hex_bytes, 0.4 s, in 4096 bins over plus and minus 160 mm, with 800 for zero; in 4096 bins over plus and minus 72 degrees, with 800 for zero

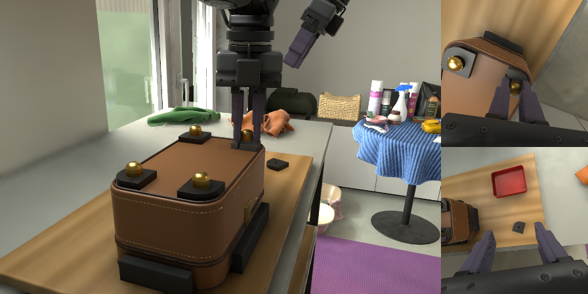R 151 71 764, -47 88 4, 32 13 94, 63. L 43 160 544, 0 100 0, 99 0 -11, 19. Base. Camera 319, 0 33 95, 100 0 0

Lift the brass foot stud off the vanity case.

8008008008008008005458018048007FB7FF814E54800800800
